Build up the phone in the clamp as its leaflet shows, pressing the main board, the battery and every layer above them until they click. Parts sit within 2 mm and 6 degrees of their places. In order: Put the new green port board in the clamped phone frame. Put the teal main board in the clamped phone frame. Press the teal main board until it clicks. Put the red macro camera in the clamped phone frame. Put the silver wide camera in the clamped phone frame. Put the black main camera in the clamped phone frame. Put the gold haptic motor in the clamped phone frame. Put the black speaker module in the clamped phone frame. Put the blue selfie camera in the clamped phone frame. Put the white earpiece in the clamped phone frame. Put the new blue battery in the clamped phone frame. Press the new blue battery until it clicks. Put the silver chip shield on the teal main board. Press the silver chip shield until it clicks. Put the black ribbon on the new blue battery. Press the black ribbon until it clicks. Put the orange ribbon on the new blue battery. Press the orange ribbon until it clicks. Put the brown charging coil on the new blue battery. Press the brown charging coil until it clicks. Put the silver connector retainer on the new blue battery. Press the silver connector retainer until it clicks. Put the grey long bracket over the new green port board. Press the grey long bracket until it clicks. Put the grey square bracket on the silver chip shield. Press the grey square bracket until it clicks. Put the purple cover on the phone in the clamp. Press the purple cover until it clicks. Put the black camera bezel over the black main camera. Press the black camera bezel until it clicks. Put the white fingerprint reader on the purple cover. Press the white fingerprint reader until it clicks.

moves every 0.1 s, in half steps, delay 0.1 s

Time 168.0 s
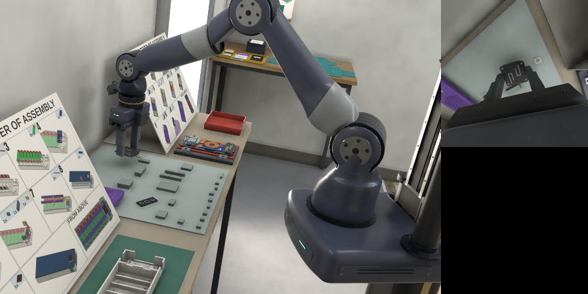C523 R462635550499600499557501582049e528528525

R603494517502556499500
R594500543499558498500
R579500567499558498500
R563498586500558500500
R551498594502558499500
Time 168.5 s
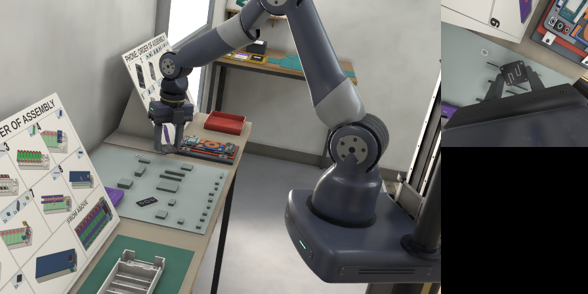C523 R485634564499600499591501541049e540520531

R545500600502558499500
R544502598500556500500
R542502595500556500500
R537506584502550499500
R526516560502534499500
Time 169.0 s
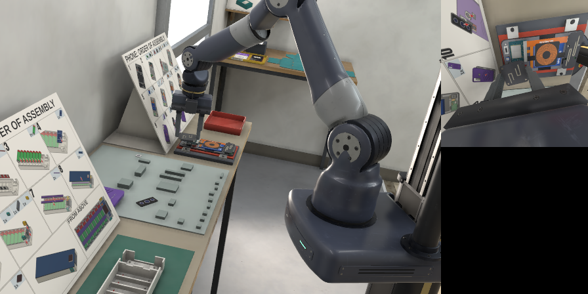C523 R496635590499600499599500489049e545523544

R515522533502518499500
R506516513501508502500
R502504503501502502500
hold
R501498497
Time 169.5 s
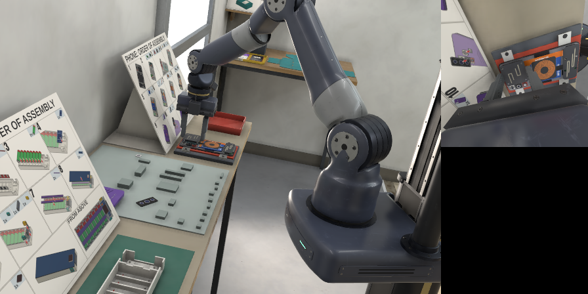C523 R498638594499600500598501481049e545526547

hold
hold
hold
R499500498
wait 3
R501500497
R501502497
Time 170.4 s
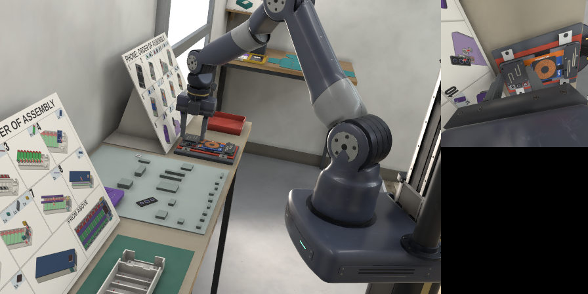C523 R498639594499600500598501481049e544526547

R502502499
R502502499
R502502499
R499502498
hold
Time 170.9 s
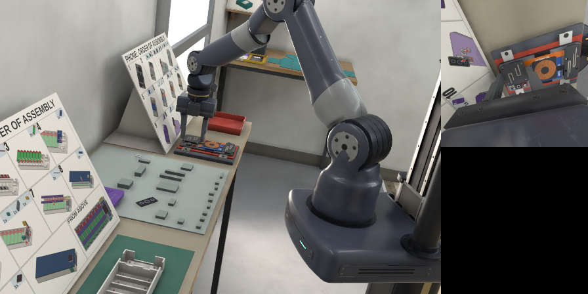C523 R498639594499600500598501481049e544526547

hold
R501500497500500500510
R501500497500500500505
hold
hold
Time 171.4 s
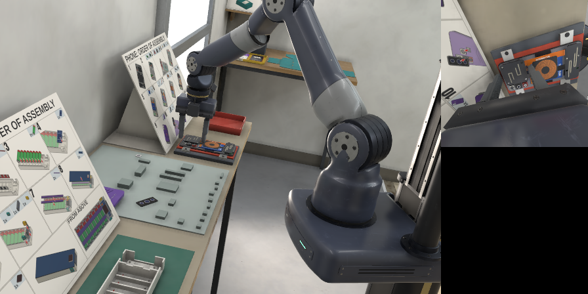C523 R498640594500600500598500481054e544526547

R500498500
R500494500
R503490501
hold
R502496499
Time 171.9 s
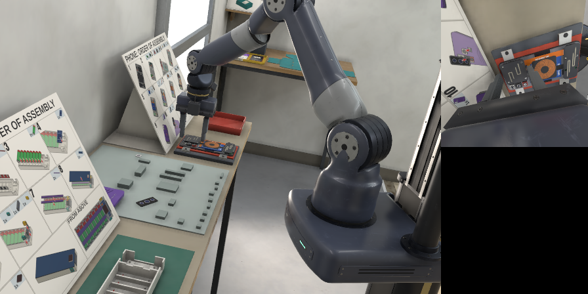C523 R498638594499600500598501481054e545526547

hold
hold
R502500499500500500484
hold
hold
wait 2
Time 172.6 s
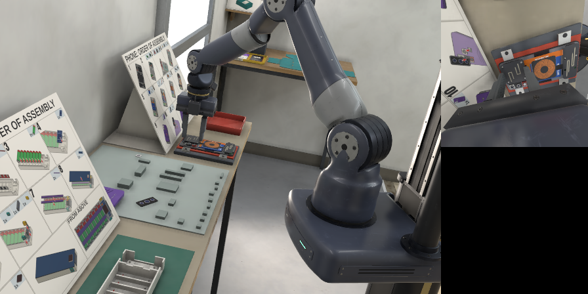C523 R498638594500600500598500481038e544526547

hold
R500500500
R499504498
R501510497
R502514499
R502516499
R502518499
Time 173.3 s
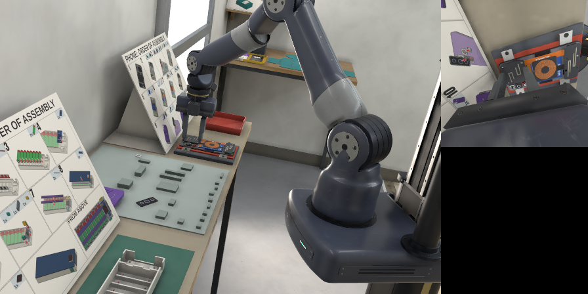C523 R498639594499600500598501481038e544526547

R502512499
R501504497
R501500497
hold
hold
R499484481500500500540
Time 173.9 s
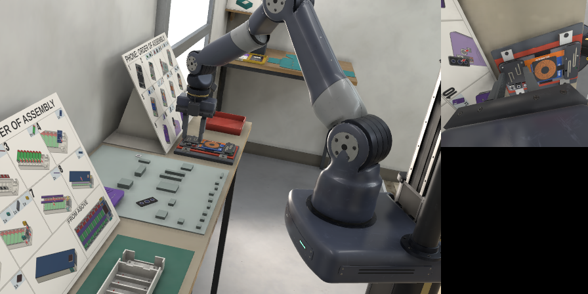C523 R498639594500600500598500481038e544526547

R498470461500500500540
R495472431501500502540
R492484406499500503537
R490492396
R489498394
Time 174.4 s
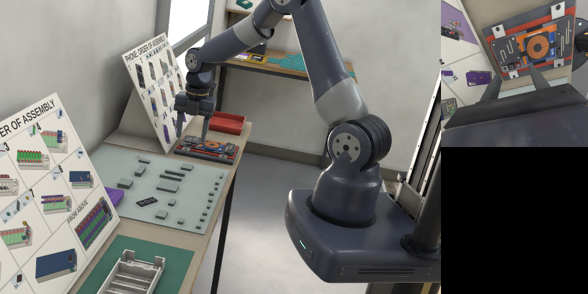C523 R496634577499600500598501481070e546518535

R480500395
R470500398
R455500408
R440498415
R430498424500494500500
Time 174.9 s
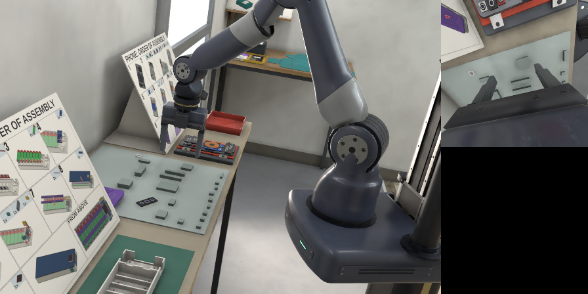C523 R488634550499600500598501481085e542516522

R424500430500484500500
R430500439499464498500
R433498444498446501500
R435498447498438501500
R437500446500438500500
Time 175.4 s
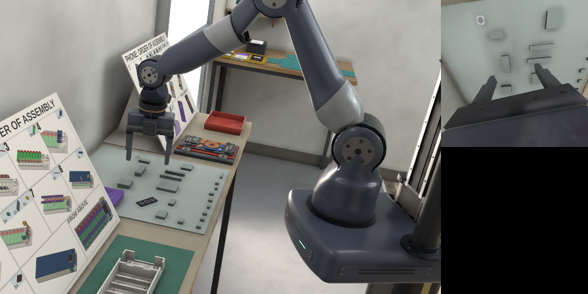C523 R468634532499600500599501512085e531522515

R436500444500438500500
R436498444498436501500
R436498444498436501500
R437500446500436500500
R437500446500438500500
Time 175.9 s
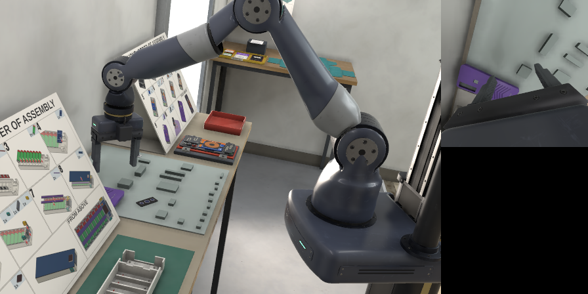C523 R450634517500600500575500566085e521531508

R436500444498438501500
R437504446498438501500
R442510453501442502500
R460520466501458502500
R479526480498474501500
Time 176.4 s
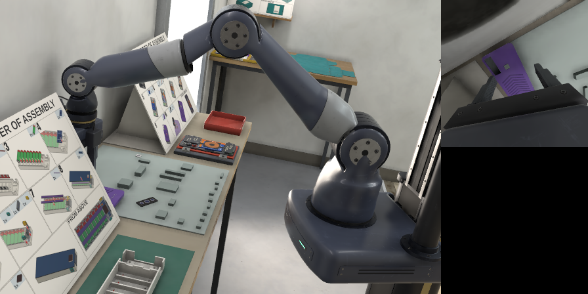C523 R433636503500600500528500596085e511544502

R493518493
hold
R501498502501500502500
hold
hold
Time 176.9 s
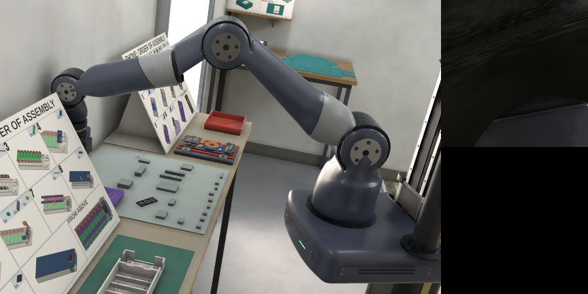C523 R432639502500600499520501598085e510546501

hold
hold
hold
R502498503
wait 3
R503510501
R503520501
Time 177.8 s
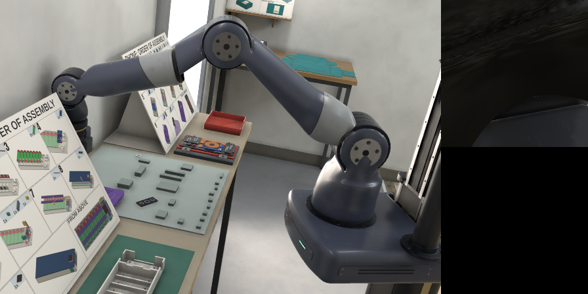C523 R432640502499600499520501598085e510546501

R503516501
hold
hold
R502498499500500500495
hold
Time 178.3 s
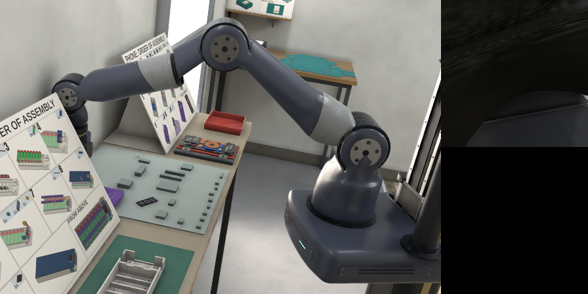C523 R432642502500600499520501598085e509547501

R503498501
R501498502500500500495
R501498502
R503498501500500500495
hold
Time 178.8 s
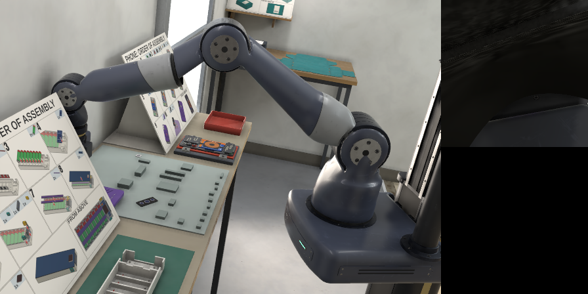C523 R432642502500600500520500598078e509547501

hold
hold
R502474506
R506450516
R521456546
R537476574
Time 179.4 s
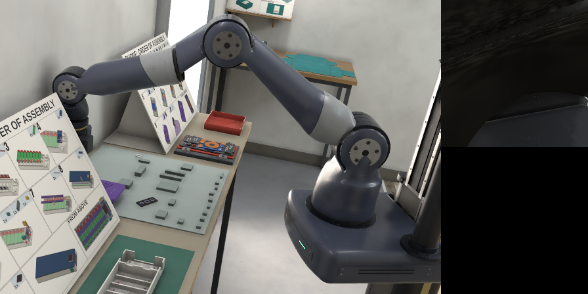C523 R433636504499600500520501598078e512542504

R558490582
R573496576
R580498569
R582498565
R584498564
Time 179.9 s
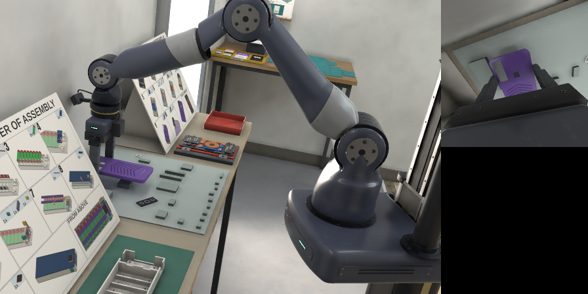C523 R450634525499600499520501598078e523529513

R584498564
R584498564
R582500565
R584500567
R584498567
